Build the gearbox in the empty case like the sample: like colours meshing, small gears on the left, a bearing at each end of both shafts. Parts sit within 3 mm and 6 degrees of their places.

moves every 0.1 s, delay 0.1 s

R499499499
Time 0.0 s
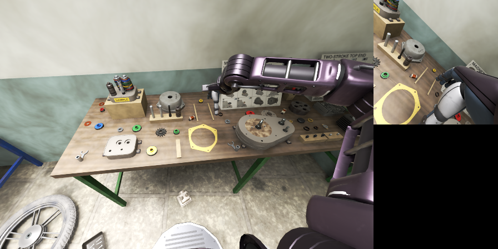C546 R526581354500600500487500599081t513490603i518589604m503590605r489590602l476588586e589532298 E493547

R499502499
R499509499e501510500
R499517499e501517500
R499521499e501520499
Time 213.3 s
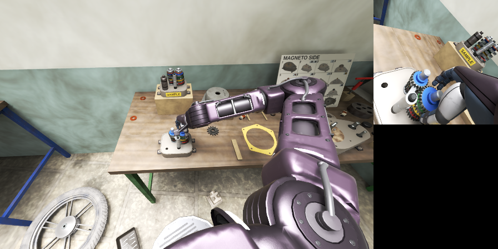C547 R496614342499600500454500589057t512503605i520573606m505573606r492534551l482533545e573552321 E471549

R499496499r500500502l500500502
R499490499l500501503
R499477499r500500502
R500463499r500500502l500500501e505481496
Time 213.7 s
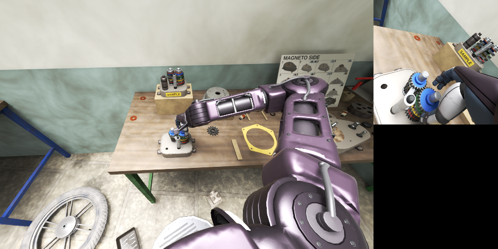C547 R496609342499600500454500589056t512505605i520573606m505573606r492534553l482534548e574551321 E471549

R500464499l500500501
R500480499r500500502
Rl501500501
hold
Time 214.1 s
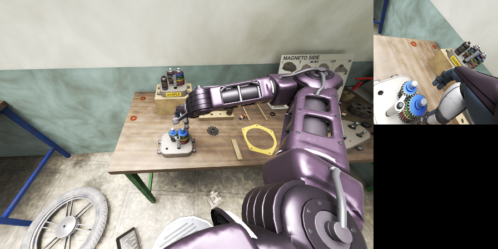C547 R496600342499600500454500589056t512505605i520573606m505573606r492534555l482534549e575546320 E471549

hold
Rl500499501
hold
R498500499
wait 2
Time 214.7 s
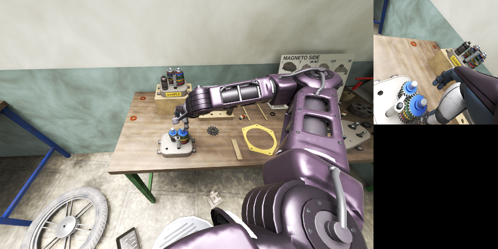C547 R496600342499600500454500589056t512505605i520573606m505573606r492534555l482533550e575546320 E471549

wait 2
Rt500499500i499502500m500495499
Rt500494500i497508500m499481491
Rt501488500i495513499m499469476
Rt500486499i494513498m500470466
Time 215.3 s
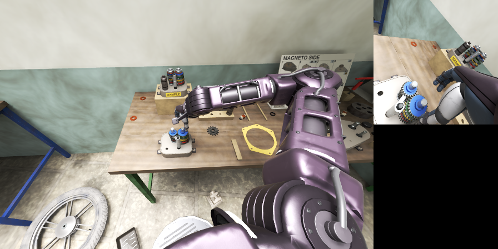C547 R496600342499600500454500589056t512500605i517581606m505555596r492534555l482533550e575546320 E471549

Rt501490498i496508498m500482467
Rm500493483
Rm501498491
Rt500499500m501500496
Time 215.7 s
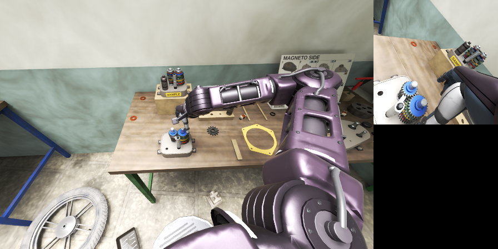C547 R496600342499600500454500589060t513490603i513589604m505537566r492534555l482533550e575546320 E471549

hold
hold
hold
B503499507
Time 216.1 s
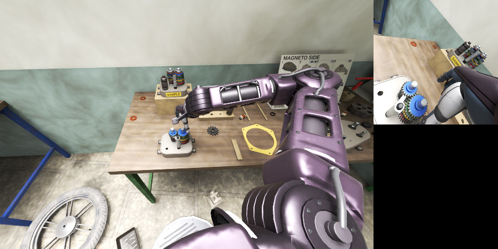C547 R496600342499600500454500589061t513490603i513589604m506537563r492534555l482533550e575546320 E471549

B507497519
B512495533
B517494546
B522493556
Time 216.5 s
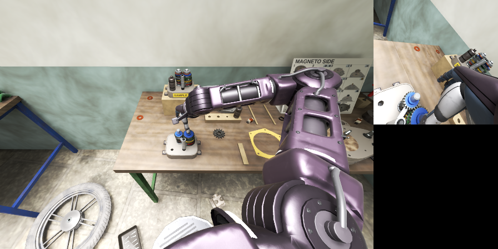C547 R496600343499600500454499589061t513490603i513589604m506537563r492534555l482533550e574546321 E471549

B525492565
B527492571
B528492572
B528491574
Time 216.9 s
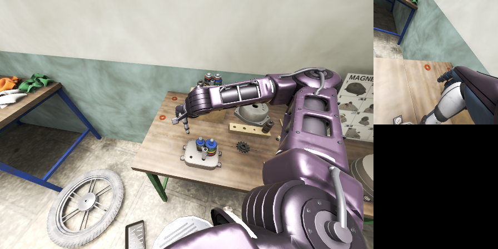C547 R496600342499600500454500589061t513490603i513589604m506537563r492534555l482533550e574546320 E471549

B527492572
B525492567
B523493559
B519494551
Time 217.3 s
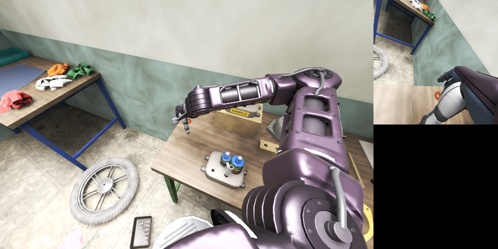C547 R496600342499600500454500589061t513490603i513589604m506537563r492534555l482533550e574546320 E472549

B514495538
B509497524
B504498511
hold
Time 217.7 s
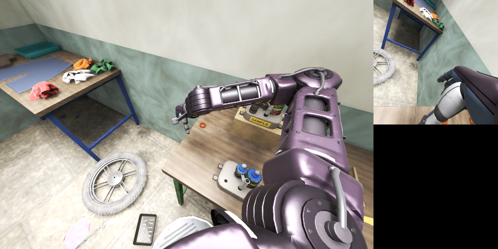C547 R496600342499600500454500589061t513490603i513589604m506537563r492534555l482533550e575546320 E471549

hold
hold
hold
R513505516500506500500t500503501i500497501
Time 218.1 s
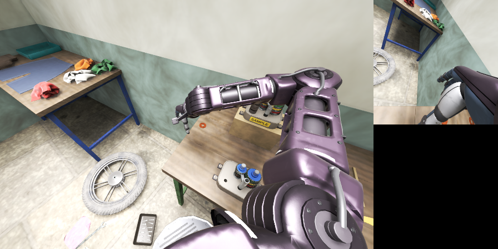C547 R496600342499600500454500589061t513490603i513589604m506537563r492534555l482533550e575546320 E471549

R527509531500512500500t500509500i499490499
R535511539500515500500t500512496i500489496
R535511540500515500500t500512492i500487489
R534511539500515499500t500511487i500490487
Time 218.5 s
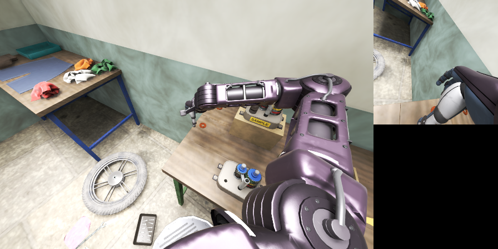C547 R508604357499600499471500596042t513502601i513575600m506537563r492534555l482533550e580549316 E471549

R534511539501515499500t500508496i500498500l500500499
R533511539501515499500t500509498i501492499m500500498r500500498l501500498e503501497
R534511540501515500500t500502496i500499497m500499500r500500501l501500500
R534510540501515500500t500503499i501493496m500500499r500500499l501500500
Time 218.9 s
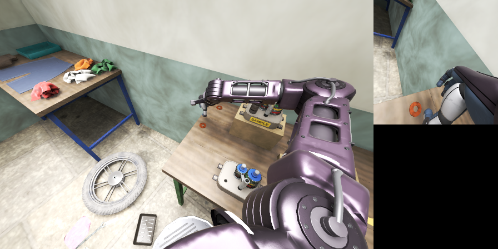C547 R522609373499600500492500600028t513512595i513567595m506537561r492534554l482533549e582550315 E471549

R533511539500515500500t500508499i501491497m500500498r500500498l500501498
R533511538500515499500t500498499i500502499m500500501r500500501l500500501
R534511539501515499500t500497497r500500501l500500501
R533511540501515499500e484502512
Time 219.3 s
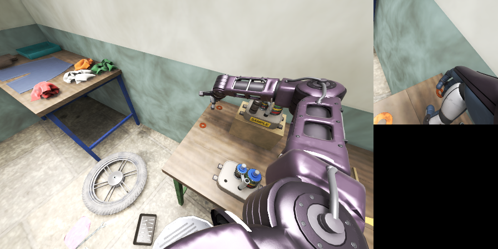C547 R537614389500600499513501599027t513512592i513566592m506536562r492534555l482533550e578552318 E471549

R533511539501515500500
R532512539501515500500
R530517535500514499500
R520527524500509499500
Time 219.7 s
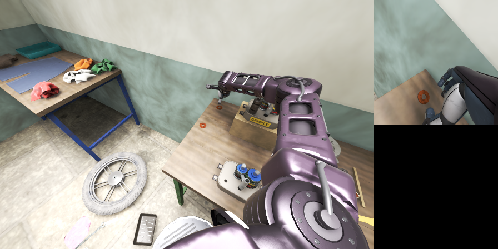C547 R550620405499600499533501594030t513510591i513569592m506536563r492534555l482533550e569555324 E471549

R509533511501504500500
R502525502
R499510499
hold
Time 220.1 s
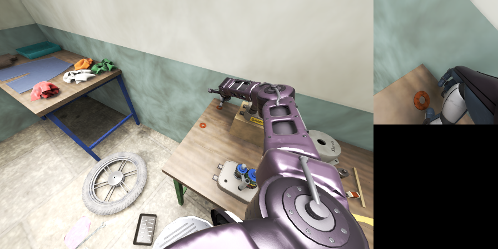C547 R553629408499600500536500593030t513510591i513569592m506536563r492534555l482533550e563561325 E471549

hold
hold
hold
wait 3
R498510500500500499500
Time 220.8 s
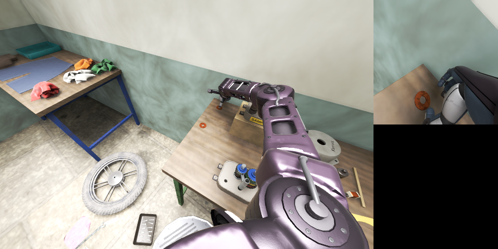C547 R553629408499600500536500593030t513510591i513569592m506536563r492534555l482533550e563561326 E471549

R496521502
R496525502
R498520500
R500511498
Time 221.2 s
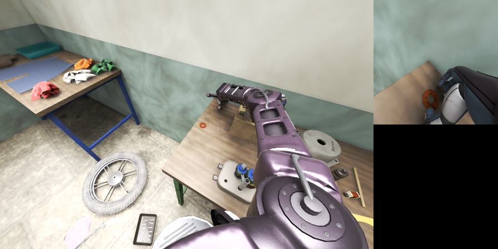C547 R552638409500600500536500593030t513510591i513569592m506536563r492534555l482533550e558566327 E471549

hold
R500500499
hold
hold
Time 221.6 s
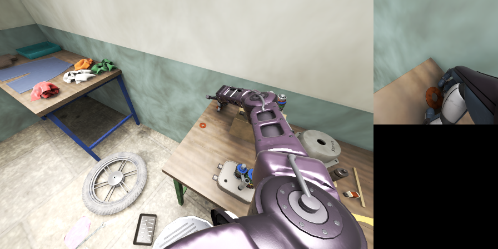C547 R552639409500600500536500593030t513510591i513569591m506536563r492534555l482533550e557568327 E471549

hold
Rt500505500i500495500
R499498499
hold
Rt501503500i501495500
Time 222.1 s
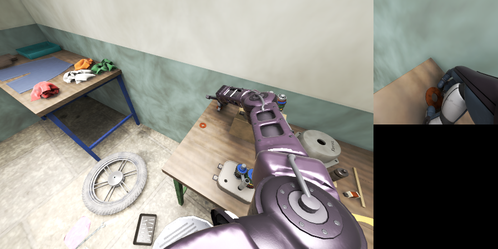C547 R552639409500600500536500593024t513514591i513564592m506536563r492534555l482533550e557567327 E471549

Rt501502500i501495500
R500499498t501502500i501495500
Rt500498500i500499500
Rt499501499i500497499m500500498r500500499l500500499
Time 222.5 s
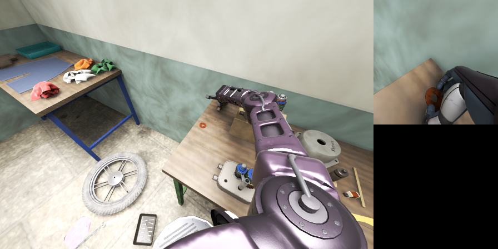C547 R552639409500600500536500593022t514515591i514561592m506536563r492534555l482533550e557567327 E471549

Rt499503499i500496498m500500497r500500497l500500498
Rt500504499i501495498
Rt500504499m500500497l501500498
Rm500500497r500500498l501500498
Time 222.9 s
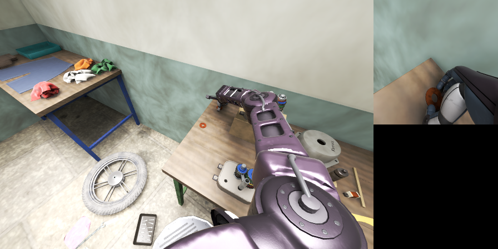C547 R552639409500600500536500593021t514515591i514561592m506537560r492534553l482533548e557567327 E471549

Rr500500498
Rm500500497r500500498l500500498
hold
Rm500500498r500501498l500501498
hold
Rm500501498
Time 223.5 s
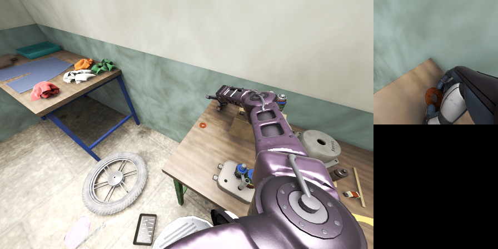C547 R552639409500600500536500593022t514515591i514561592m506537554r492535549l482534545e557567327 E471549

hold
Rr499501499l500501499
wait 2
R499497499
R499494499
R500491499
R500489498
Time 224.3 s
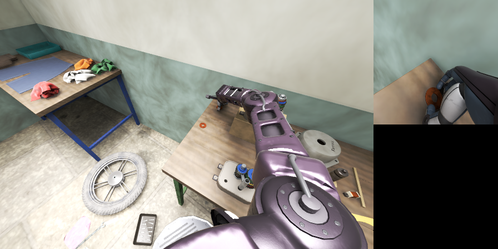C547 R552638409500600500536500593022t514515591i514561592m506538554r491535548l482535544e558566327 E471549

R498480497e509485499
R496463496e515474498
R489458490500496500500
R478466481500489500500
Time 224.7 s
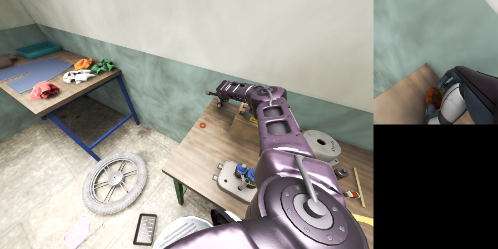C547 R551628409500600500536500593022t514515591i514561592m506538554r491535548l482535544e564558325 E471549

R469477475500483500500
R464483472500481500500
R463485470500480500500
R462485470499480500500
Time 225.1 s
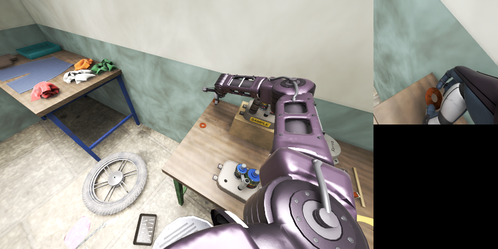C547 R538619399501600501514499599022t514515591i514561592m506538554r491535548l482535544e572553322 E471549

R462485470499481500500e508492496
R461486470499481501500
R462486470500481501500
R462486470500481500500
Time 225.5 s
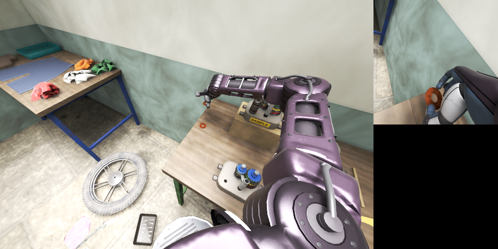C547 R523613387500600500487500599022t514515591i514561592m506538554r491535548l482535544e575551320 E471549

R462486470499481500500
R461486471499481500500e496492502
R462486471500481501500e494490503
R462485470500481501500e492491504
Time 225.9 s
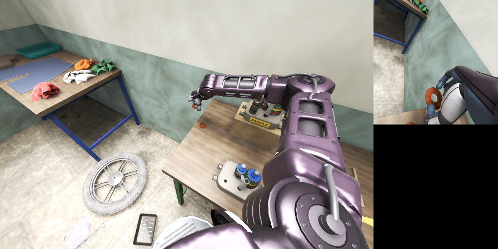C547 R508608376500600500461500592022t514515591i514561592m506538554r491535548l482535544e574548321 E471549

R463486470499481500500
R463485471499481500500
R470488477500485500500
R484494487500492500500
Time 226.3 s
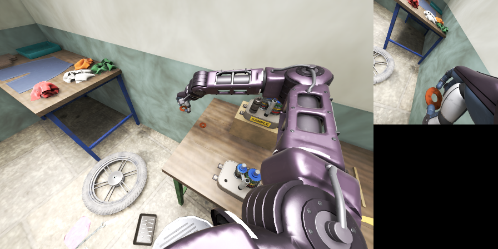C547 R493601364500600500438500578022t514515591i514561592m506538554r491535548l482535544e570544323 E471549

hold
R500500499
hold
hold
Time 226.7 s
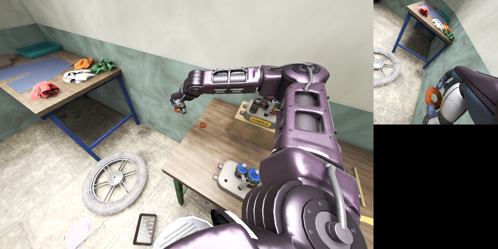C547 R491600362500600500435500576022t514515591i514561592m506538554r491535548l482535544e569544323 E471549

hold
B497500498
B488500492
B475500484
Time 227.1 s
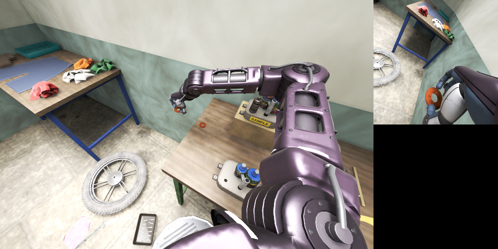C547 R491601362500600499435501576022t514515591i514561592m506538554r491535548l482535544e570544322 E472549

B462501476
B451501469
B443501464
B439502462
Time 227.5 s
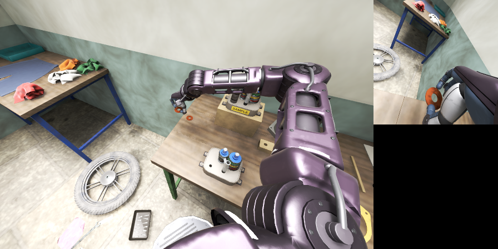C547 R491600362500600500435500576022t514515591i514561592m506538554r491535548l482535544e570544323 E472549

B438502460
B440502461
B443502463
B451501469
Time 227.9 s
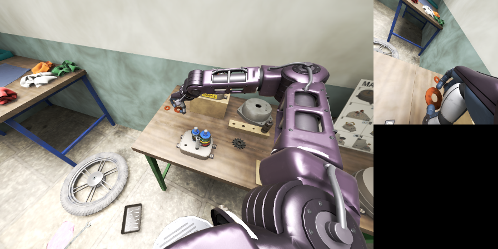C547 R491600362500600500435500576022t514515591i514561592m506538554r491535548l482535544e568544324 E471549

B461501475
B472501482
B486500491
hold
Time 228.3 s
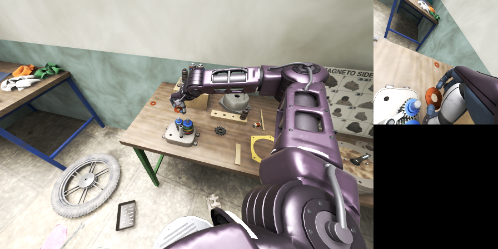C547 R490600363500600500435500576022t514515591i514561592m506538554r491535548l482535544e568544325 E471549

hold
hold
hold
hold
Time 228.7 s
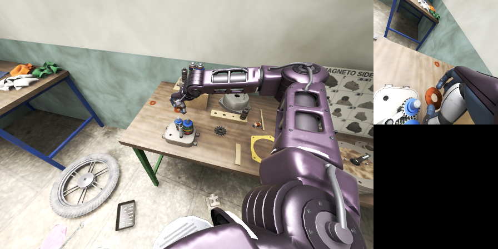C547 R491601362500600500435500576022t514515591i514561592m506538554r491535548l482535544e569544323 E472549

hold
hold
hold
R498508491
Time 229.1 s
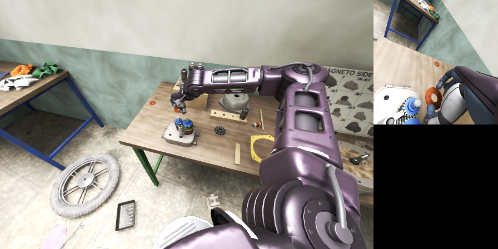C547 R491601362500600500435500576022t514515591i514561592m506538554r491535548l482535544e569544323 E471549

R497516484500500499500
R497518486
R498515493t501504498i500495499
R499513498
